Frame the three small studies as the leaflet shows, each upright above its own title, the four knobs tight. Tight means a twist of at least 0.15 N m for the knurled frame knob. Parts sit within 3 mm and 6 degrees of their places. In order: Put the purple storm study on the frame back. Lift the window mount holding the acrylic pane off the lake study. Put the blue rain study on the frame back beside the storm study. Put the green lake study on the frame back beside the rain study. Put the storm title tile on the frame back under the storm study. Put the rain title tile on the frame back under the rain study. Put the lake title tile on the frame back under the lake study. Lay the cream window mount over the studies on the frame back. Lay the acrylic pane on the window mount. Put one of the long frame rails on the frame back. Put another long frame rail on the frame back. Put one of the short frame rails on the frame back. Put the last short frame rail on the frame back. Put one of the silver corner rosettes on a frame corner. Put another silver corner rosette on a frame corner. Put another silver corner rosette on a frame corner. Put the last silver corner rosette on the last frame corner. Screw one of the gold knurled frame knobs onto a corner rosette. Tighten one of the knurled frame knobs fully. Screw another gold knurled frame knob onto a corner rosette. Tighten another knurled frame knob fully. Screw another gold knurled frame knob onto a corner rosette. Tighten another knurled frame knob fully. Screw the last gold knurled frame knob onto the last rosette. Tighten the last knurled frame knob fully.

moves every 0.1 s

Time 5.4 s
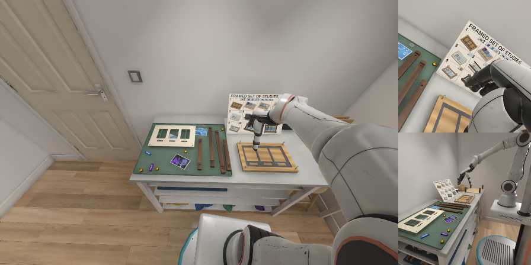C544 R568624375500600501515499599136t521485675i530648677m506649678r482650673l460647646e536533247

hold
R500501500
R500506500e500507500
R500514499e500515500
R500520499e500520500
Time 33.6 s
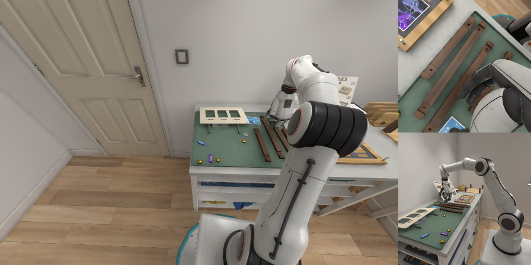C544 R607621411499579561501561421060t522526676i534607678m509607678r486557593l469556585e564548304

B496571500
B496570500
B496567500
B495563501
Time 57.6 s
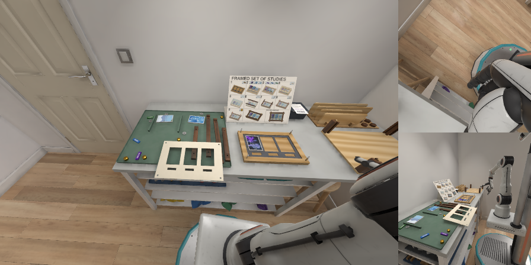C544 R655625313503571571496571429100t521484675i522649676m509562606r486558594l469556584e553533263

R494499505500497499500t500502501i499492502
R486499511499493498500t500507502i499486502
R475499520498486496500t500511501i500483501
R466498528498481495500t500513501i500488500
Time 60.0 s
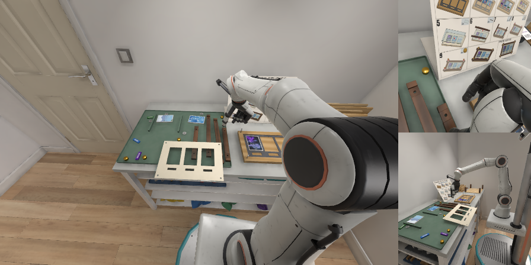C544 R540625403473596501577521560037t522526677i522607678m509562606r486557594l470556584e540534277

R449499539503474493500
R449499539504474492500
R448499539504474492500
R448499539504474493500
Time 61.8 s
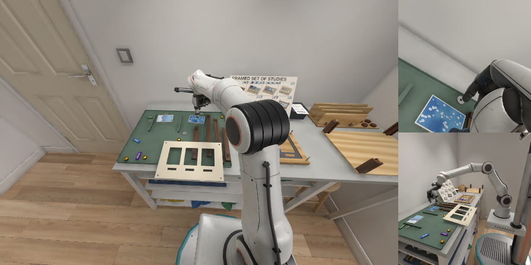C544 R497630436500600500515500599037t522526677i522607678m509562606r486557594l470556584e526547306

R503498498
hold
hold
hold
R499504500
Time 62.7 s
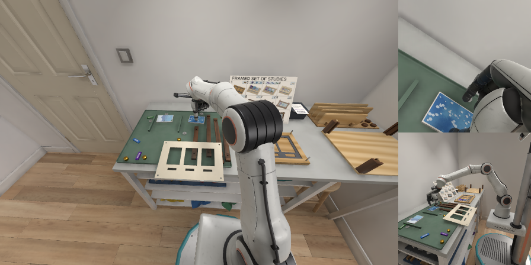C544 R495639437500600499515501599037t522526677i522607678m509562606r486557594l470556584e525549308

R498517500
R499510499
R500505499
hold
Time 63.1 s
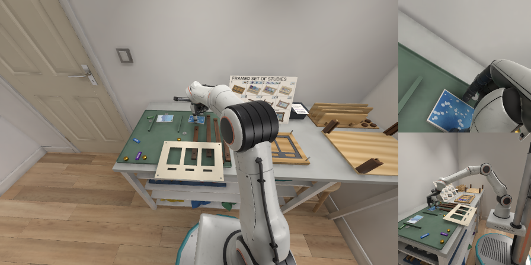C544 R494643437500600500515500599037t522526677i522607678m509562606r486557594l470556584e524550309

R501500499
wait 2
Rt500503500i500498500
Rt500509500i500492500
Rt500502500i500499500
Rt500507499i500494499m500500498r500500498l500500499
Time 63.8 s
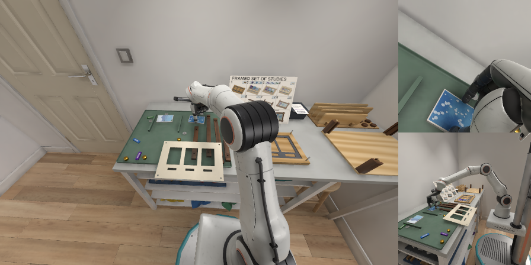C544 R494643437500600500515500599032t521529677i522603678m509562605r486557594l470556584e524550310

Rt501512498i501489498m500499495r500500496l500500496
Rt501517497i501485497r500500496
Rt501516497i501487498m500500495r500500496l501501496
R501497499m500500495r500500496l501501497
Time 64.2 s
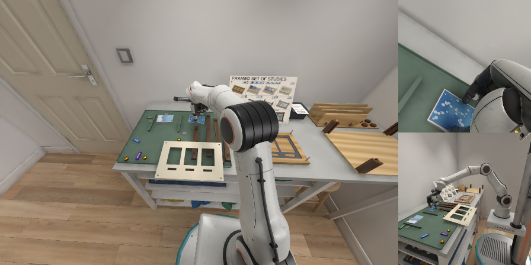C544 R494643437500600500515500599029t521530677i522602678m509561600r486557590l470556580e524550309

R501493499r500500496l501501497
R501482499m500500496r499501496l500501497
R501472499m500500496r499501496l500501497
R501471499
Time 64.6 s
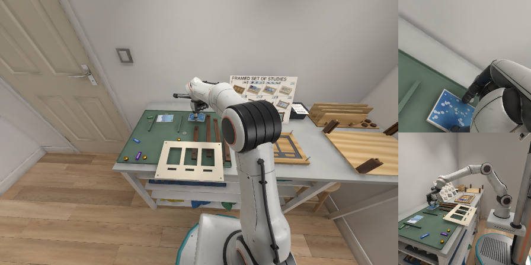C544 R495637437500600500515500599029t521531676i521602678m509561594r486558584l470558576e525549308

R501478499m500501496r500501496l500501497
R500487499
hold
Rm500502498r500502498l500501499
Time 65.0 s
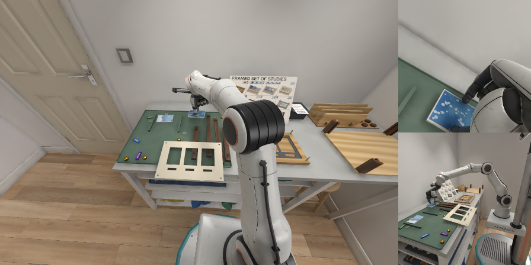C544 R494631437500600500515500599029t521531676i521602678m509562590r486558581l469559573e525548307

hold
hold
R502496499500499500500r499502499
R503493498
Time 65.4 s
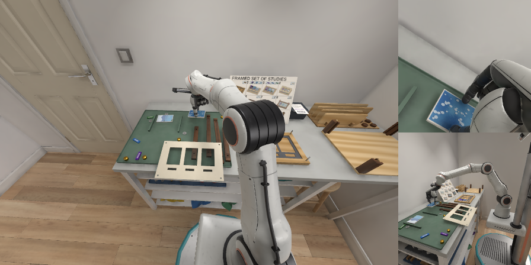C544 R495630437500600500515500599030t521531676i521602678m509564589r486561579l469560572e525548307

R508490495500497500500
R514490492500494500500
R522490488500491501500
R528490484500488501500
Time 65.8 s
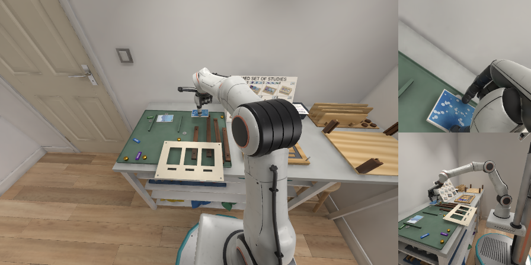C544 R501627433500600500504500600030t521531676i521602678m509564589r485561579l469560572e529545302

R534492480500485501500
R539494478500483501500
R541496477500482501500
R541498477499482501500
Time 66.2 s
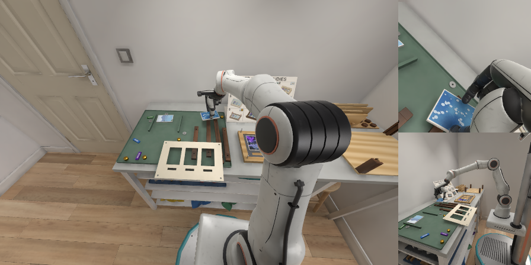C544 R517625424500600501478499598030t521531676i521602678m509564589r485561579l469560572e537539293

R541499477498482501500
R541499477498482502500
R541499476499481502500
R545499474499480502500
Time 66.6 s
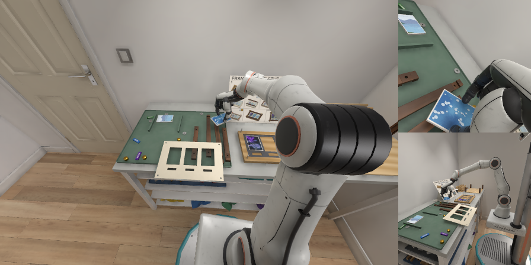C544 R532625415499600500455499589030t521531676i521602678m509564589r485561579l469560572e543537289

R548499472498478501500
R550500472498477501500
R550500472498477501500
R550500472497478501500
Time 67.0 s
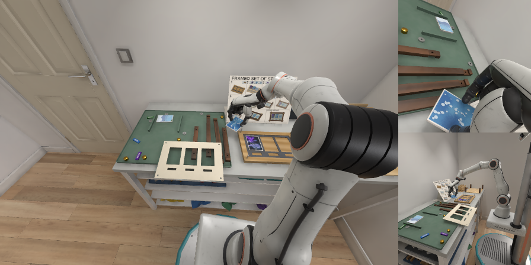C544 R555625402498600501425498566030t521531676i521602678m509564589r485561579l469560572e550538289

R549500471496478501500
R549500472496477501500
R549500472497477501500
R548501472497478500500
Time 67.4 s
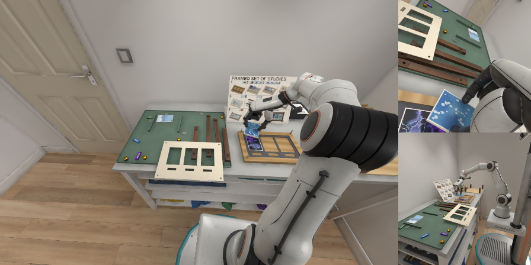C544 R576625390498600500407498538030t521531676i521602678m509564589r485561579l469560572e560542295

R546503473496479500500
R540506477496482500500
R533510481496485500500
R525512485496488500500
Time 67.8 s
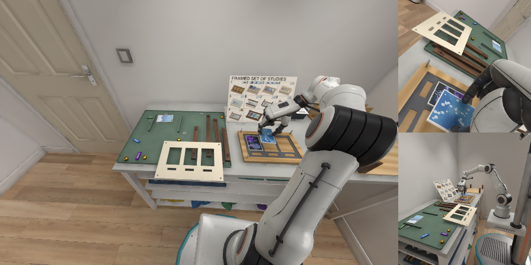C544 R592628381498600498401498513030t521531676i521602678m509564589r485561579l469560572e568548300

R518514489497491499500
R511514492498494499500
R505512495
R502510498
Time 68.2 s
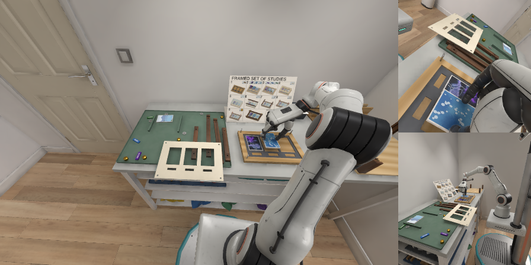C544 R597634379498600496400499506030t521531676i521602678m509564589r485561579l469560572e572551303

R500507499
hold
R499500499
hold
hold
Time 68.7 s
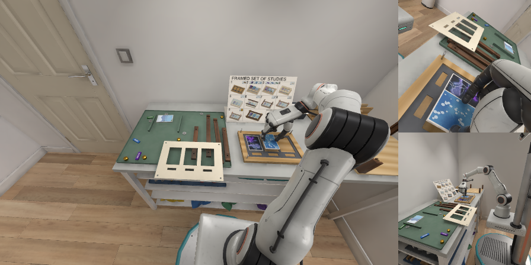C544 R597635379499600495400499506030t521531676i521602678m509564589r485561579l469560572e572551303

hold
hold
hold
R498499499
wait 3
R502501500
